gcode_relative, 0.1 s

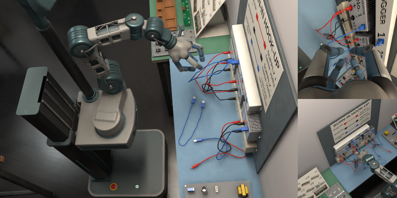R 484 173 300, 60 -11 -80, 35 -86 38, 33, tips 0 -26 157, 26 0 157, 0 26 157, -26 0 157. Base. Camera 469 -580 1377, -15 48 -87, 99 3 -16

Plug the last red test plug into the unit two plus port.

G91 G1 X-9.9 Y-24.6 Z-6.6 A1.4 B3.9 C-8.4 S33.3
